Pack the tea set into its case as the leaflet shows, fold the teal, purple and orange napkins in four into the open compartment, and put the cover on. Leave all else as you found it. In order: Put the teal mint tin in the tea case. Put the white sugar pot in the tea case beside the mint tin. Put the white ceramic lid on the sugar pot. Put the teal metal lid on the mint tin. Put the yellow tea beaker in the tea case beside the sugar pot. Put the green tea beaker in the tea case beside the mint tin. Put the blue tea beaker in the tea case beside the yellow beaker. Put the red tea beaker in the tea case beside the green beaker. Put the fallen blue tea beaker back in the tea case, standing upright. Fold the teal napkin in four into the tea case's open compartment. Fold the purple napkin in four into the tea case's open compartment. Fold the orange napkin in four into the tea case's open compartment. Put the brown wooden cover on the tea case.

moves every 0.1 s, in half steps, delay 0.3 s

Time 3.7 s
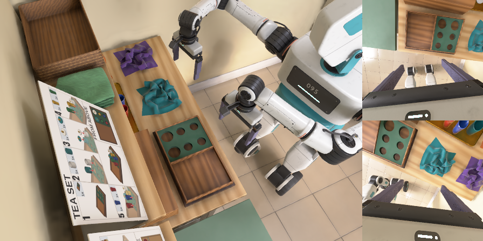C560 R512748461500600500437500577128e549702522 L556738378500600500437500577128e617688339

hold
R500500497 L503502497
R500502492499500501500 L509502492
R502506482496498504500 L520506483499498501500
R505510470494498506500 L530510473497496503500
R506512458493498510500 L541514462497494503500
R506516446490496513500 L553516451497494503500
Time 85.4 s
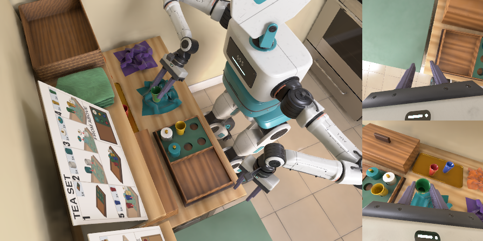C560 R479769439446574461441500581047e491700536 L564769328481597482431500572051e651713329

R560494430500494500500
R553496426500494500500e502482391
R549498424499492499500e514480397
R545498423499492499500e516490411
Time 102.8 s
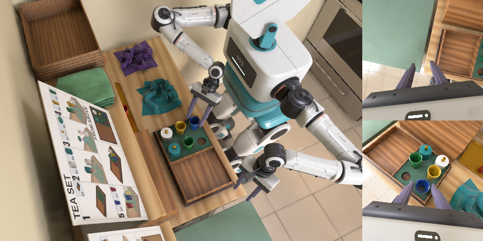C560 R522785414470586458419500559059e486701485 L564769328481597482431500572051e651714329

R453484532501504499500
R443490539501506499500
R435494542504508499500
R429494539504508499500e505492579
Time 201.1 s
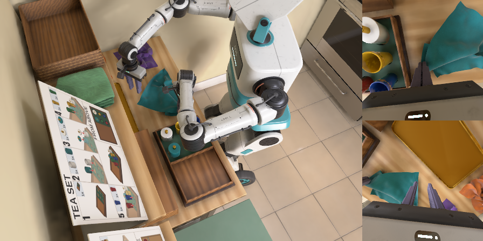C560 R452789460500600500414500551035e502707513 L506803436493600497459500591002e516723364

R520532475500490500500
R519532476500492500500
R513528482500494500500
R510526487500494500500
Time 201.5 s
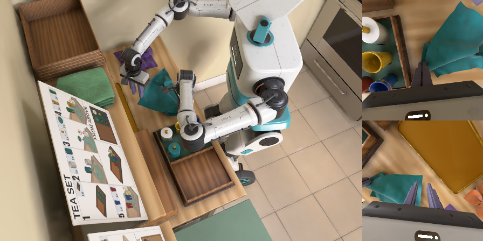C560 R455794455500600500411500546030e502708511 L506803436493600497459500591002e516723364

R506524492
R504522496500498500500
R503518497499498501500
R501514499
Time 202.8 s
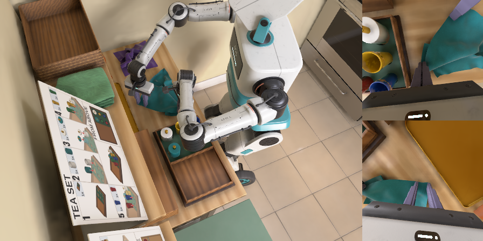C560 R459805450500600500408500540030e502715508 L506803436493600497459500591002e516723364

R501510499
hold
R501508499
hold
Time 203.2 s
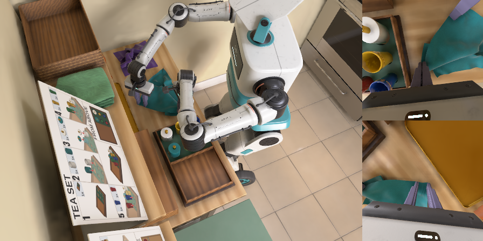C560 R459806450500600500408500540027e502715507 L506802436493600497459500591002e516723364

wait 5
R501508499500498500497
hold
R504508499500500500493
R506508497
R506508497501500499492
R504508499
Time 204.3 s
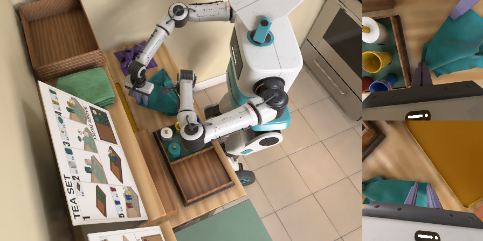C560 R459806450500600500408500539028e502715507 L506803436493600497459500591002e516723364

R504508499500500500497
R506508500
R506508500500500500496
R507508499
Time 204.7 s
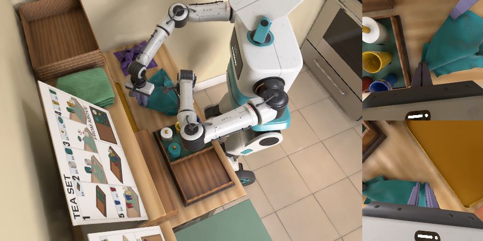C560 R459806450500600500408500539017e502715507 L506803436493600497459500591002e516723364

R504508499500500500497
R504508499
R504510499501500499497
R506510500
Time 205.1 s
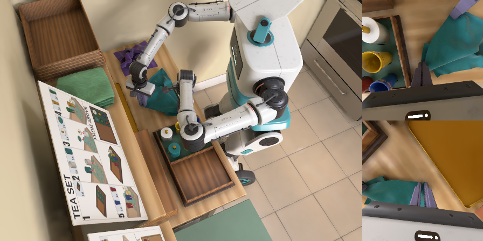C560 R460806450499600500408499540010e502715507 L506803436493600497459500591002e516723364

R506508500
R507508499
hold
hold
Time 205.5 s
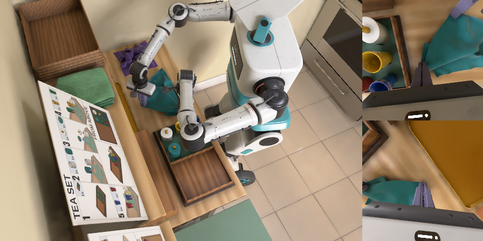C560 R461806449500600500408499540002e502715507 L506803436493600497459500591002e516723364

R503510500499500499500
hold
R503508500
hold
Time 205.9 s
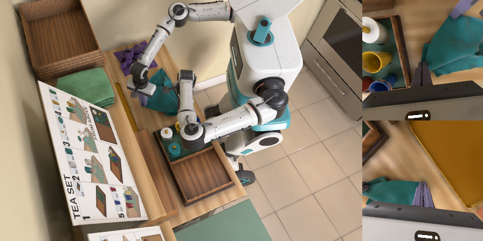C560 R461806449500600500408499540002e502714507 L506803436493600497459500591002e516723364

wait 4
R504504501 L497498500
R503498503 L497494500
R501488504500502500500 L497486500
R500474506500504500500 L496478499500500503500
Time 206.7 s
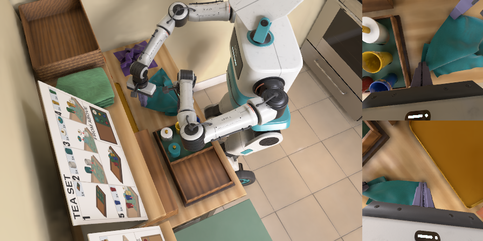C560 R461806449500600500408500540002e502715508 L506803436493600497459500591002e516723364

R500462511499506501500 L492470497
R496454516499508501500 L489466497499500501500
R494452520496512501500 L483460497497500503500
R491452520494516503500 L480458497499500504500
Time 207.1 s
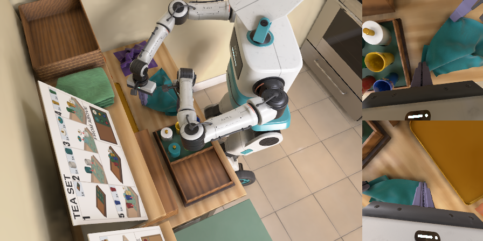C560 R462802450500600500409500541002e502713509 L505799436491600497460500591002e516721364

R491452523493518504500e504466538 L477456497499500504500
R490454521493520504500e507466538 L476456496497500506500
R488454523491520506500e508472543 L476456496496500507500
R487454524490518507500e509472544 L473456496496500510500
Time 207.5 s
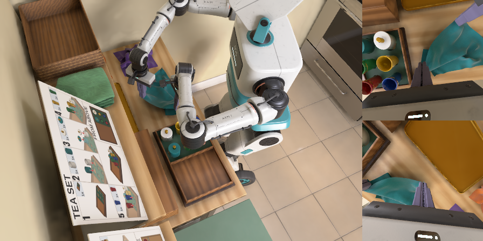C560 R460792455497600496414499550002e502707517 L501790435489599496460500591002e515717364

R486454522490518507500 L470456495494500511500
R486454520489518508500 L466454494494500511500
R486454520490518510500 L465454495494500511500
R486454522490518510500 L466454494494500514500
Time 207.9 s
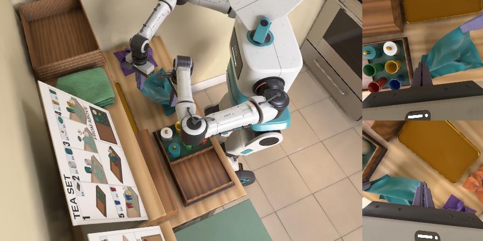C560 R458781460491599490422499562002e504700526 L495780434483598493460500592002e515711364

R484454521490518510500 L466454494494500514500
R484456521489518511500 L466454494494500514500
R486454520489518511500e521474536 L466454494494500514500
R486452517490516513500 L466454494493500515500
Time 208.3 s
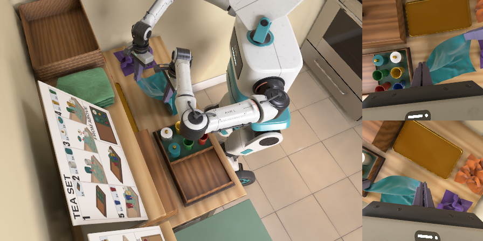C560 R454771464482597484431499573002e507695535 L488770433474596489460500592002e515704366

R487452513490514515500 L468454493493498515500
R489454511490514515500 L468454493493500515500
R487452510489512517500 L469452491491500517500
R489452508489512517500 L468450490493500518500
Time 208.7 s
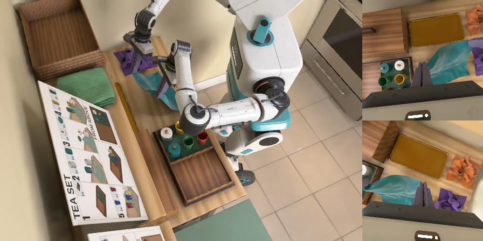C560 R451761468471593479441499581002e512690543 L481760432464592484460500592002e515698368

R490452507490512518500 L466450491493500518500
R489452506491512517500 L468452490491500517500
R489452506491510517500e521482519 L469454491491500517500
R489452508490510518500e521484519 L470454493494500517500
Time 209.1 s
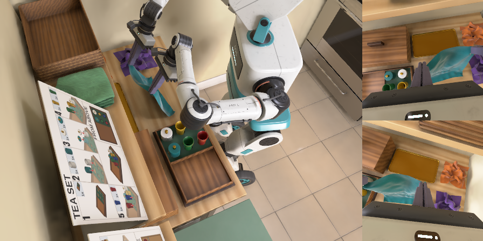C560 R449751470457587475449499586002e516687550 L474749430453586480460500592002e516692369

R491460508491508514500e517490517 L476460493494500514500
R493468504493506510500 L479468493494500511500
R494480503496506507500 L484478496497500508500
R497488503497504506500 L492486497497500506500
